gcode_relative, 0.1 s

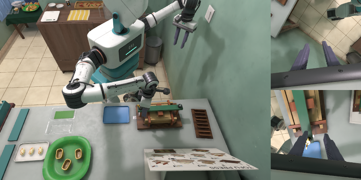R 421 -200 957, -1 0 -100, 43 -90 0, 50. L 341 240 1111, 0 0 -100, -100 2 0, 41. Base. Camera 635 -567 1712, -37 47 -80, 77 64 2

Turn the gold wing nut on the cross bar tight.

T1 G91 G1 X-4.6 Y3.4 Z0.2 A0.0 B0.0 C0.0 S49.8
